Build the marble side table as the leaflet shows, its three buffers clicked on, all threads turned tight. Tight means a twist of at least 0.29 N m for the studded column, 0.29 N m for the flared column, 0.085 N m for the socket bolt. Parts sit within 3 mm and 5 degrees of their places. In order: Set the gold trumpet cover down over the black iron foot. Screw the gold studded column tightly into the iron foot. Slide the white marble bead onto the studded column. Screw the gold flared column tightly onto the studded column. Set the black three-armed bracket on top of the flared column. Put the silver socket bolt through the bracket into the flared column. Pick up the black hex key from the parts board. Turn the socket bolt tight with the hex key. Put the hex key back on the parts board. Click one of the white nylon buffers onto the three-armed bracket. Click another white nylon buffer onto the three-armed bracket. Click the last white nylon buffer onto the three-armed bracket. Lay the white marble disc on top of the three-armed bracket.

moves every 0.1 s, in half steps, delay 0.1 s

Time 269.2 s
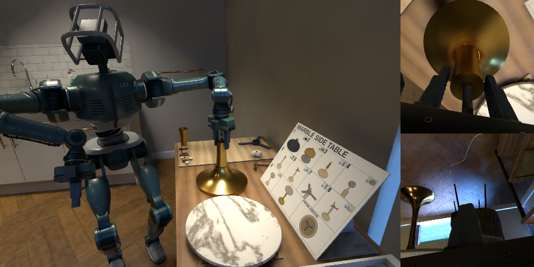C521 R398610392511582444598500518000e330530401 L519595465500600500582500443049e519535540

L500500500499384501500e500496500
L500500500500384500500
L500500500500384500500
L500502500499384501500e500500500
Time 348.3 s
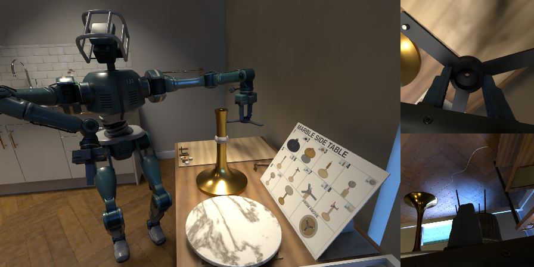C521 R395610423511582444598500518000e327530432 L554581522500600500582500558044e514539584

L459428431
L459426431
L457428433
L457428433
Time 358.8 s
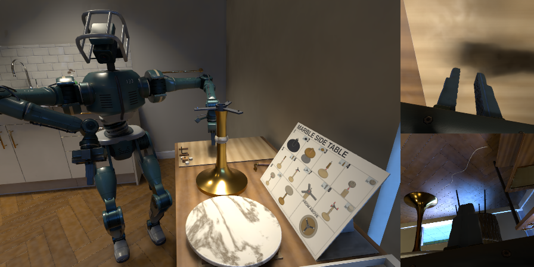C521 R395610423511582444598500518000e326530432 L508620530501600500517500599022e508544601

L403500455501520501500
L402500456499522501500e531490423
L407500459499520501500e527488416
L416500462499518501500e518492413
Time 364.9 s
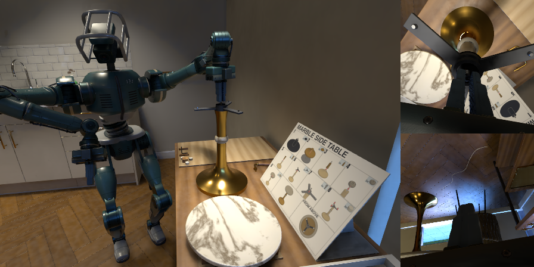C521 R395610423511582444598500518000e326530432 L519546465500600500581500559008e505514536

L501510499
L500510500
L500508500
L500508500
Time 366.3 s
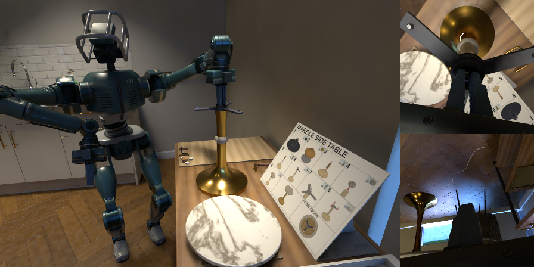C521 R395610423511582444598500518000e326530432 L519549465500600500581500559008e505514536

hold
L500500500500500500516
L500500500
hold
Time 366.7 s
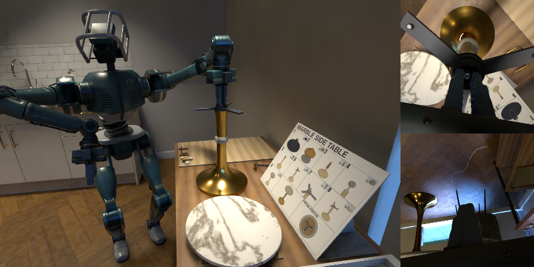C521 R395610423511582444598500518000e326530432 L518549465499600500581501558019e505516536

hold
hold
hold
L500498500
L500488500
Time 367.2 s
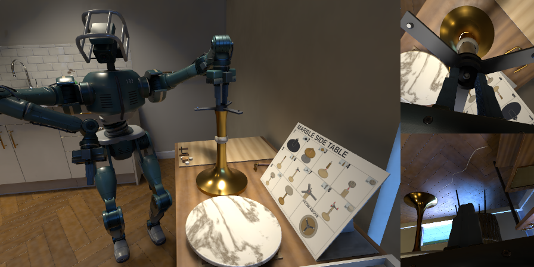C521 R395610423511582444598500518000e326530432 L519549465500600500581500559024e505516536

L499476499
L499472499
L499474501
L500484500
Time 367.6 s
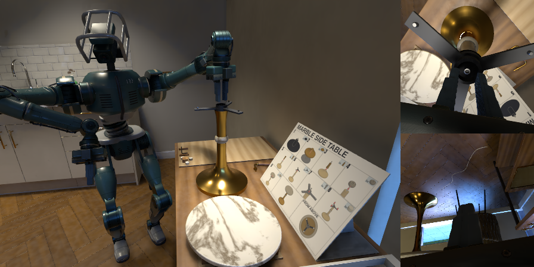C521 R395610423511582444598500518000e326530432 L519544465500600500581500559024e504513535

hold
L500500500
hold
hold
L498496507500504500500
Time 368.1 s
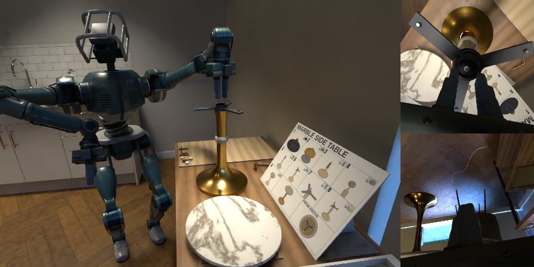C521 R395610423511582444598500518000e326530432 L519543465500600500581500559024e504513534

L494492520500510500500
L488490545500522500500e518494550
L482492568500536500497e523488575
L476494587500546500500e523490595
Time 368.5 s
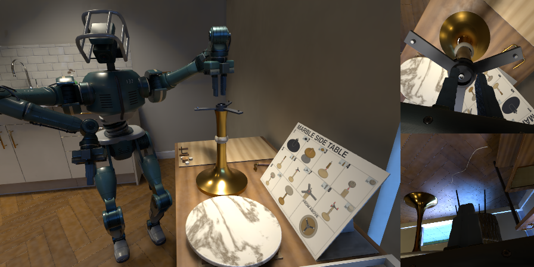C521 R395610423511582444598500518000e326530432 L517541474500600500590500544024e507512545

L473500599500550500500e521500602
L473508599501554501500e520516595
L475518589503554500500e516528582
L481542566503554500500
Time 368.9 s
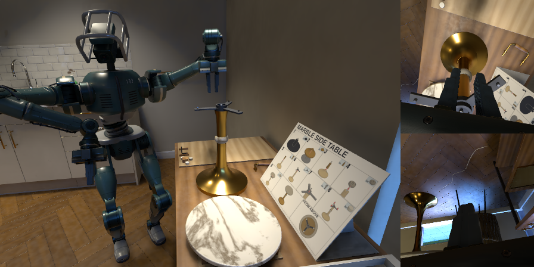C521 R395610423511582444598500518000e326530432 L511543495501600499600499506021e511514566

L489568541501554501500
L495592518501556501500
L499604504501554501500
L500610500501554499500e507534516
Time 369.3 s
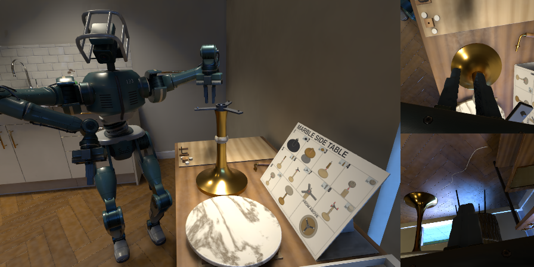C521 R395610423511582444598500518000e326530432 L509562501500600500593500464021e514525574

L501608499501554499500
L500602500500552500500
L500596500500546500500
L500570500500534500500
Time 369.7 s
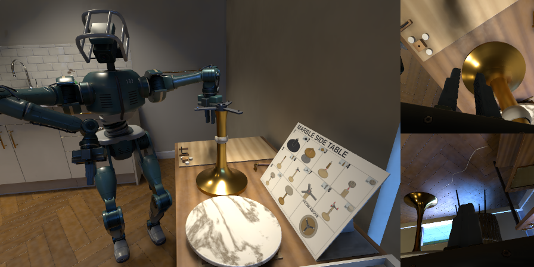C521 R395610423511582444598500518000e326530432 L509584501500600500573500431021e515531575

L500544500500524500500
L500520500
L501506501
hold
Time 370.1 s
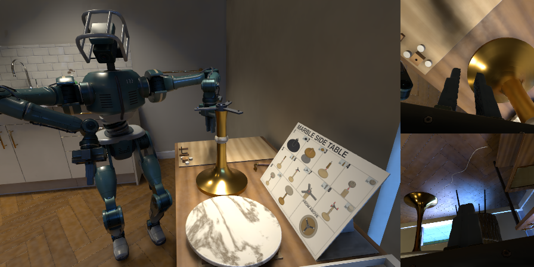C521 R395610423511582444598500518000e326530432 L509590501500600500565500424021e515533576

L500500500
hold
B502498504
B504494510
B508490518
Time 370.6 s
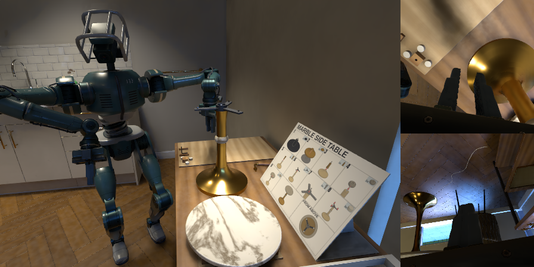C521 R396610422511582444598500519000e328530430 L509591502500600500566500425021e514533576

B511486525
B514483532
B516480538
B519477544
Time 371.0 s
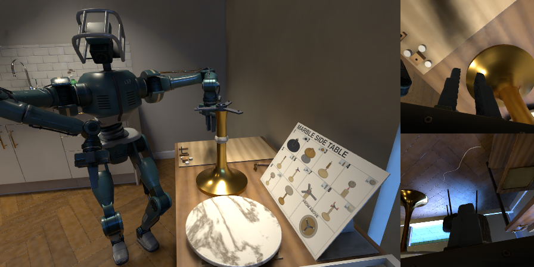C521 R405610415517582445596500529000e336530417 L510590505500600500573500432021e508533580

B522474548
B524471553
B527469559
L501500499500502500500 B528468562
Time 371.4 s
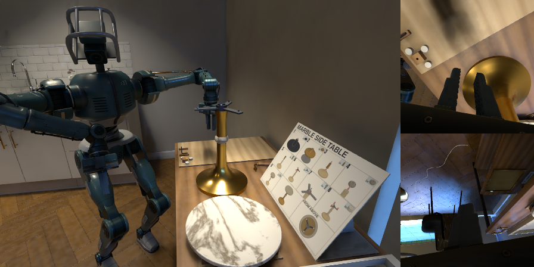C521 R421610405525582449590500544000e353530395 L510590510500600500583500445021e496533584

B529466564
L500500500 B530465566
B531465568
B531464569
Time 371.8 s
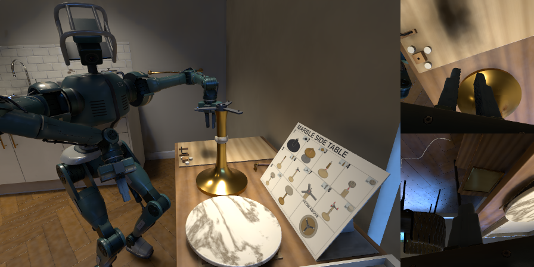C521 R444610396535582455579500561000e379530372 L509590518500600500593500462021e480533587

B530465567
B530466566
B529467563
B527468560
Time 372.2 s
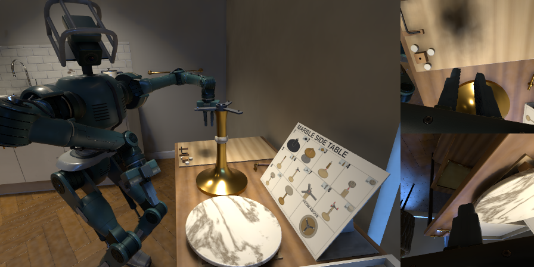C521 R465610392543582462566500575000e402530359 L507590524500600500598500479021e468533587

B525470557
B523472553
B522474549
B519477543
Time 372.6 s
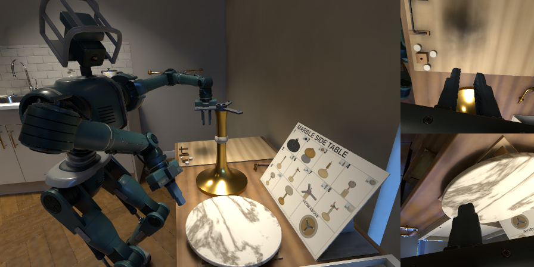C521 R488610392549582471551500586000e436530347 L504590530500600500600500498021e452533583

B516480537
B513484530
B510487524
B507491517
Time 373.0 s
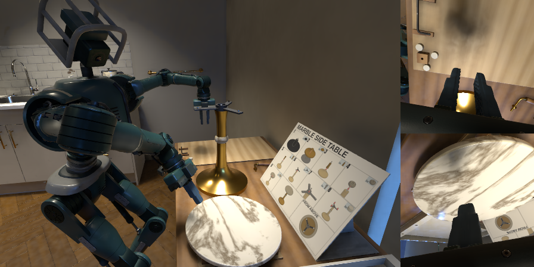C521 R499610394552582476542500591000e452530344 L502590532500600500600500508021e445533581

B504495509
hold
hold
hold
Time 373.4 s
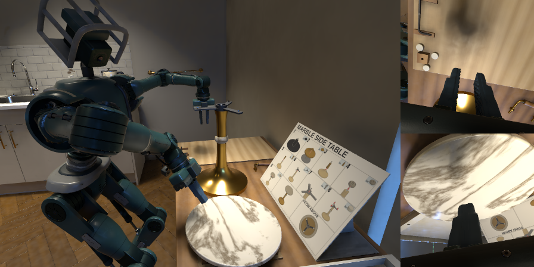C521 R501610395552582477541500591000e454530344 L502590533500600500600500510021e444533580

R500492500e500492500 L500492500e500492500
R500478500e500478500 L500478500e500478500
R500462500e500464500 L500462500e500464500
R500452500e499456499 L500452500e500456500
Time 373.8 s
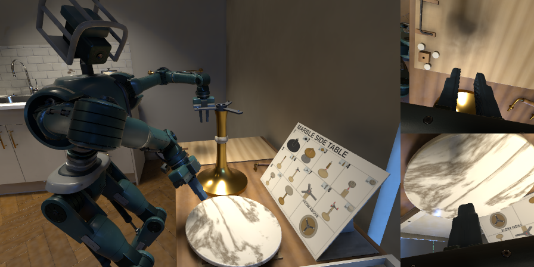C521 R501605395552582477541500591000e454525343 L502585533500600500600500510021e444529580

R500448500e499450499 L500448500e500454500
R500450500e499452499 L500450500e500454500
R500456500e500456500 L500456500e500456500
R500466500e501462501 L500466500e500460500
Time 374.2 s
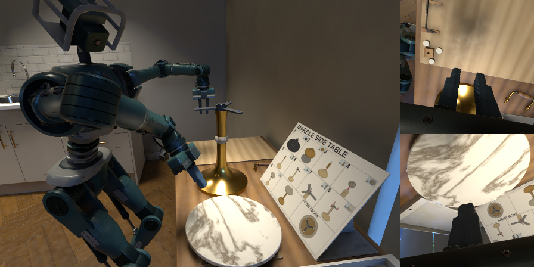C521 R501594395552582477541500591000e454515343 L502574533500600500600500510021e444519580

R500482500e503474503 L500482500e500470500
hold
R500500500
L500498500
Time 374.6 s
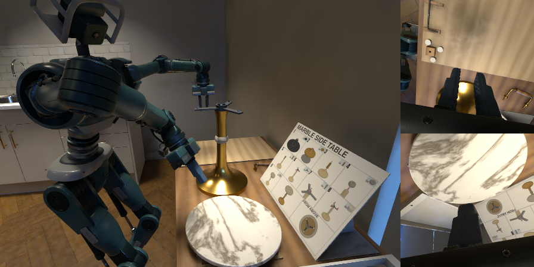C521 R501592395552582477541500591000e454511344 L502572533500600500600500510021e444515580

hold
hold
L494508503
L486520505
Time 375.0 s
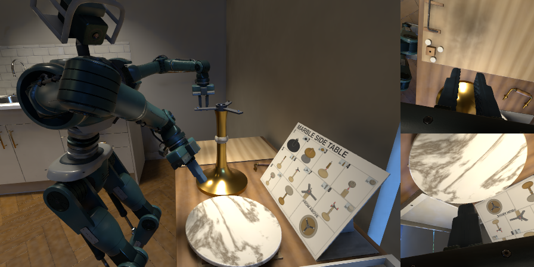C521 R501592395552582477541500591000e454511344 L501573533500600500600500510021e443515581

L474538511
L460558516
L450572520
L446578522
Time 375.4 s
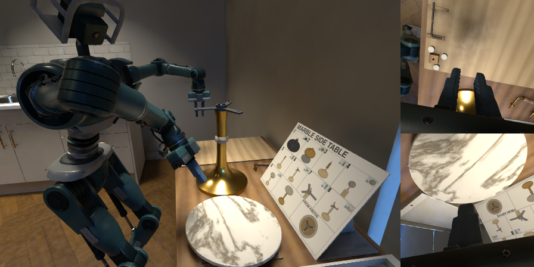C521 R501592395552582477541500591000e454511344 L493585536500600500600500510021e436520584

L443582522
L443582522
L443582525
L443580525
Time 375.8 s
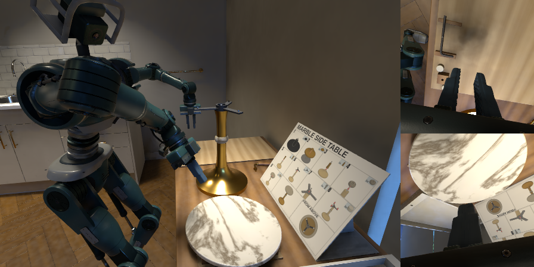C521 R501592395552582477541500591000e454511344 L480603541500600500600500510021e425525587

L445578520
L449574519
L459560518
L473540512
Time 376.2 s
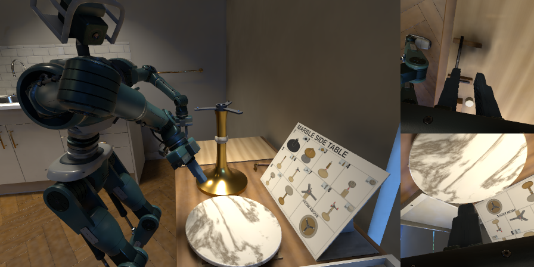C521 R501592395552582477541500591000e454511344 L470618545500600500600500510021e420527588

L484522507
hold
hold
L499502499
L499512496500498500500
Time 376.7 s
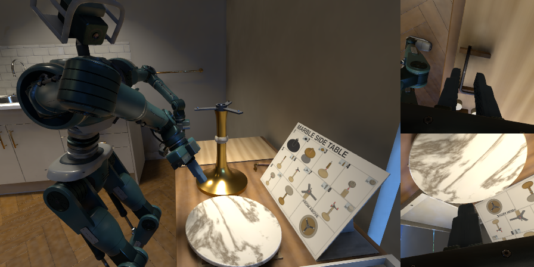C521 R501592395552582477541500591000e454511344 L467622546500600500600500510021e419527589

L499528493
L500544494500498500500
L499554496
L500542497
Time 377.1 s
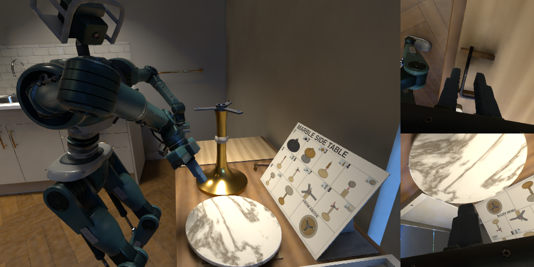C521 R501592395552582477541500591000e454511344 L467628545500600500599500511021e423528588

L499522499
L500508500
hold
hold
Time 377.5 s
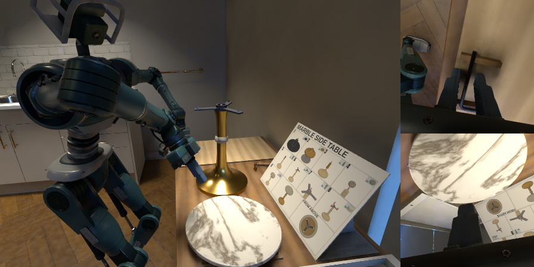C521 R501592395552582477541500591000e454511344 L467634545500600500599500511021e428530587

L500500500500500500479
hold
hold
hold
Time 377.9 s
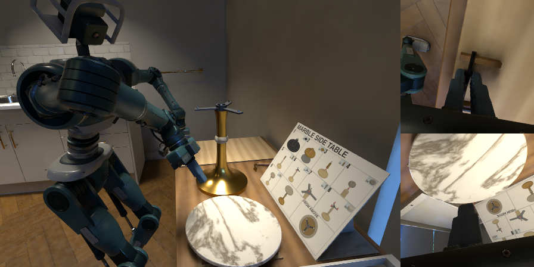C521 R501592395552582477541500591000e454511344 L467634545500600500599500511007e428530587

hold
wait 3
R498490510504512504522 L500490500
R497478523510526510500 L500476497499498501500
R494460540515546516500 L503454486494490503500
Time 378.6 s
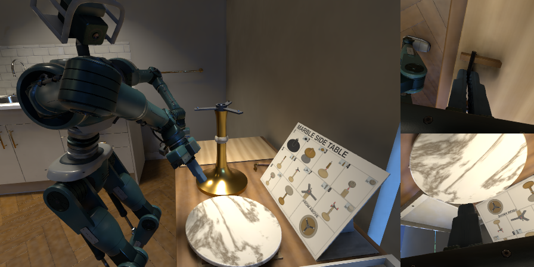C521 R500590396549584476547498588003e456510346 L467632545500600500599500512005e426529587

R491446556521564522500 L503434472491484506500
R488436571526574524500 L505422456487474510500
R485434576529578527500 L508416445484466512500
R485434579531578529500e526480547 L508412439483462514500
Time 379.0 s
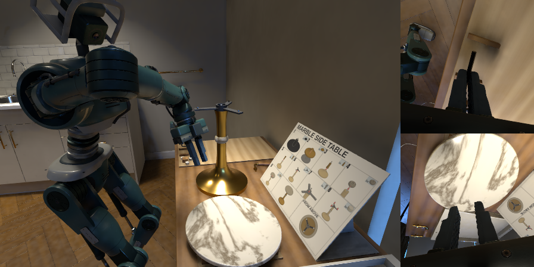C521 R498578410521594475584496555022e464506357 L468617538495600492596507527005e422527588

R486432580531578529500e522480546 L508408434481462515500
R486430583529578527500 L510408432481462515500
R487430585529578527500 L510410435481462515500
R490428588531580526500 L510410435480460517500
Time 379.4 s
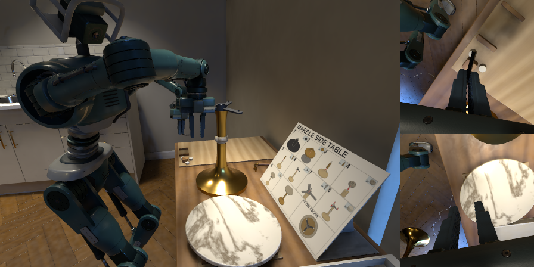C521 R495562429489599495599511498022e468503366 L470597523489597476582522552005e425525588

R490428588531578526500 L511410437481460515500
R493428588531578526500 L512408435480462514500
R494426589531580529500e497484506 L514408434480462514500
R496426588531578529500 L514410434480462514500
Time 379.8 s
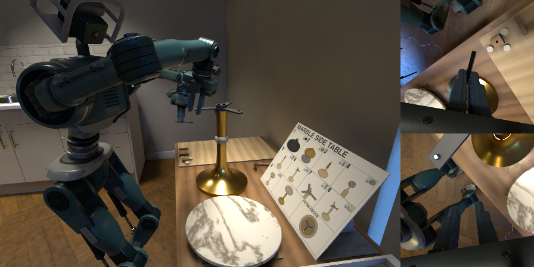C521 R493545448475592530577537448022e468500369 L472576509488591460560539570005e429522587

R499424588531578526500 L512408435480462514500
R500426583529576525500 L514406437480460517500
R502434574528568523500 L514408437481460515500
R503450555522552517500 L515408435480460514500
